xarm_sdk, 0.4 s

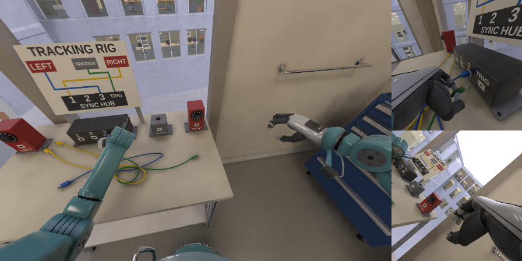R 468 -283 216, 52 24 -82, 65 51 56, 29, tips 15 25 124, 24 69 125, 6 69 125. L 541 379 49, 52 7 -85, 15 -99 1, 0, tips 19 -39 105, 18 -59 107, 6 -45 62. Base. Head 0 46. Camera 130 0 571, 69 0 -72, 0 -100 0
right.set_servo_cartesian([467.8, -282.9, 216.5, 145.6, 5.8, 123.7])
right.set_gripper_position(253)
right.move_thumb(14.8, 25.1, 124.4)
right.move_index(23.7, 68.6, 125.2)
right.move_middle(6.1, 68.6, 125.0)
left.set_servo_cartesian([540.8, 378.8, 49.1, 179.4, -31.8, 8.9])
left.set_gripper_position(0)
left.move_thumb(18.5, -38.6, 105.4)
left.move_index(18.2, -59.3, 107.3)
left.move_middle(6.2, -45.2, 62.3)
base.move(0.0, 0.0, 0.0)
head.move(0.1, 46.0)

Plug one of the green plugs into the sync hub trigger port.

right.set_servo_cartesian([467.5, -282.7, 216.6, 145.6, 5.8, 123.7])
right.set_gripper_position(251)
right.move_thumb(14.8, 25.2, 124.4)
right.move_index(23.7, 68.5, 125.3)
right.move_middle(6.2, 68.8, 125.1)
left.set_servo_cartesian([558.8, 380.6, 45.3, 179.9, -32.0, 10.2])
left.move_thumb(20.5, -57.7, 92.2)
left.move_index(22.3, -40.4, 95.8)
left.move_middle(6.3, -44.4, 62.9)
base.move(0.0, 0.3, 0.0)
